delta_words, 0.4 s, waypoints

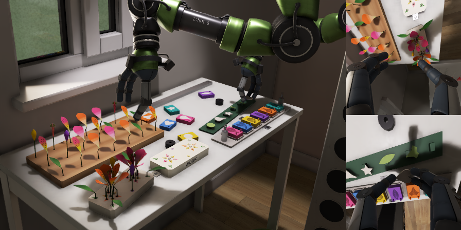R 300 546 1344, 0 100 1, 71 -1 71, 31, tips 0 -25 145, 12 23 147, -12 24 147. L -88 387 869, -27 96 5, 47 18 -87, 64, tips 0 41 146, 12 -40 147, -12 -40 147. Base. Camera 608, 2 43 90, 100 -4 0

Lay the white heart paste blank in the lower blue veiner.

R left 19 near 88 tipnear 1 ccw 53 close 15t500503499i500497499m500499500 L right 0 open 1t500499500i500500500m500500500 B500500500
